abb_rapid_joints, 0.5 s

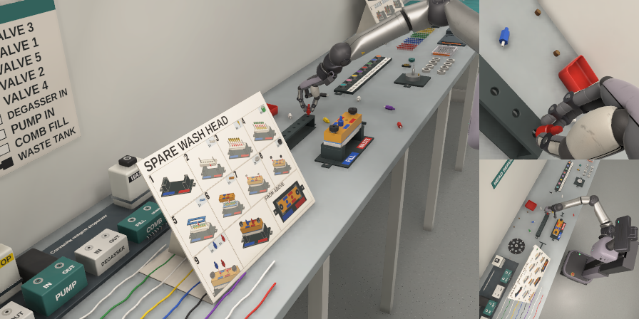R joints 116 39 40 83 85 33 -130, 631 -203 72, 0 0 -100, 100 1 0, 7, tips 13 28 104, 20 46 105, 5 49 105, -8 36 47. Torso joints 771. Base. Camera -45 1241 711, 49 -75 -45, -85 -52 -5
MoveAbsJ [115.7,38.6,40.4,82.6,85.2,32.7,-129.6], vmax, fine, tool0;
g_MoveTo 7.1;
Set_thumb [12.8,27.8,103.9];
Set_index [19.8,46.1,105.4];
Set_middle [5.5,48.9,105.4];
Set_ring [-8.3,35.6,46.8];
Set_torso [770.5];
Set_base [0.0,0.0,0.0];

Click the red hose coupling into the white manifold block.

MoveAbsJ [133.0,45.9,36.8,110.9,71.7,43.0,-109.2], vmax, fine, tool0;
g_MoveTo 0.0;
Set_thumb [14.3,40.8,99.4];
Set_index [19.0,40.4,103.2];
Set_middle [4.9,42.1,102.7];
Set_ring [-8.3,36.1,46.3];
Set_base [0.0,0.2,0.0];
